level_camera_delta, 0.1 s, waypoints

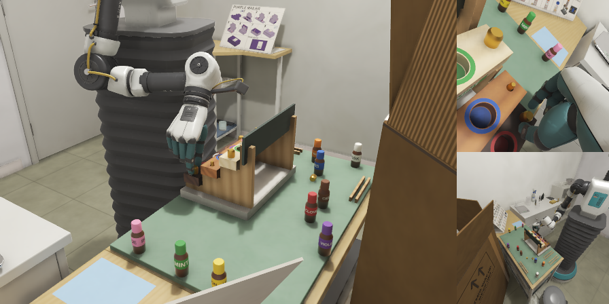R -79 419 797, 0 100 0, -33 0 -95, 12, tips 16 28 124, 15 66 125, 6 44 68, -10 42 62, -21 39 57. Base. Camera 513, 0 43 90, 100 0 0

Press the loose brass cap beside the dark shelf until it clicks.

R500489500500500500499t499500500i500499500m500500502r500500501l500500500 B500501500
